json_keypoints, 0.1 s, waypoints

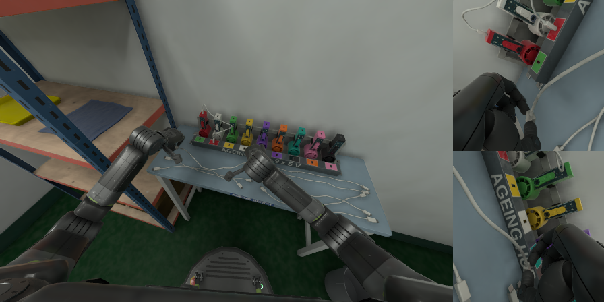R 482 -100 57, 23 -37 -90, 95 30 12, 1, tips 17 36 106, 18 58 108, 6 45 63, -10 42 56, -22 41 51. L 532 258 77, 24 30 -92, -88 47 -8, 4, tips 17 -33 107, 18 -59 108, 6 -45 63, -10 -42 57, -22 -42 51. Base. Camera 91 5 580, 65 4 -76, 5 -100 0
{"right": {"points": [454.6, -56.0, 165.3, 472.0, -103.0, 55.8, 491.6, -96.8, 58.2], "thumb": [17.4, 35.7, 105.7], "index": [18.3, 58.1, 108.0], "middle": [6.4, 44.6, 62.5], "ring": [-10.1, 42.2, 55.9], "little": [-21.7, 41.4, 50.9]}, "left": {"points": [502.8, 222.8, 187.8, 521.5, 263.9, 76.0, 542.3, 252.6, 77.9], "thumb": [17.5, -33.3, 106.9], "index": [18.2, -59.4, 107.5], "middle": [6.1, -44.6, 62.9], "ring": [-9.8, -41.6, 56.6], "little": [-22.0, -41.5, 51.3]}, "base": [0.0, 0.0, 0.000]}

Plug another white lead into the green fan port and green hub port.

{"right": {"points": [462.1, -57.0, 192.7, 474.7, -81.7, 75.6, 494.2, -78.1, 78.6], "thumb": [17.8, 43.1, 101.8], "index": [19.5, 50.2, 103.1], "middle": [6.4, 44.6, 62.8], "ring": [-10.3, 42.6, 56.0], "little": [-21.0, 40.8, 51.3]}, "left": {"points": [520.4, 232.7, 211.0, 529.9, 246.2, 91.7, 548.0, 237.7, 93.9], "thumb": [19.5, -52.3, 95.7], "index": [22.1, -43.0, 97.4], "middle": [6.1, -44.7, 62.9], "ring": [-9.8, -42.5, 55.7], "little": [-21.1, -40.3, 52.3]}, "base": [0.2, 0.0, 0.001]}
